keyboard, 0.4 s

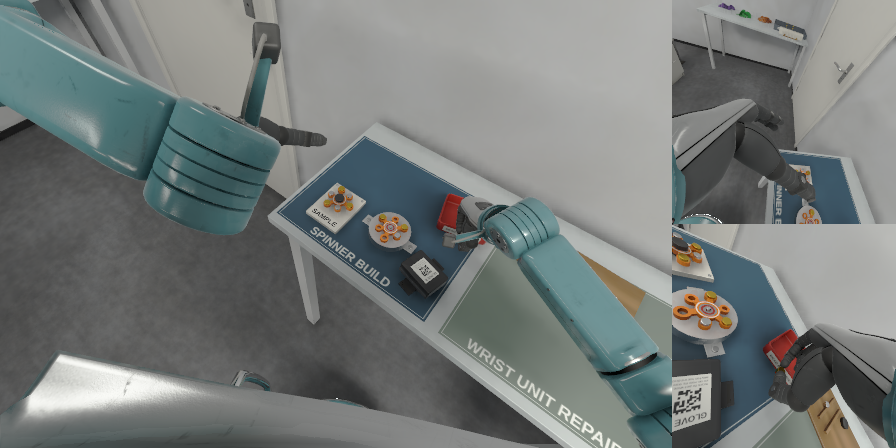R 254 577 352, 0 100 0, 13 0 99, 3, tips 18 32 107, 19 56 109, 7 44 67. L -75 290 324, 48 59 65, 87 -29 -39, 96, tips 15 12 123, 21 -106 124, 4 -106 125. Base. Camera 626, 0 83 55, 100 0 0

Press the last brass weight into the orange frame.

R> a76 f1 w7 x3
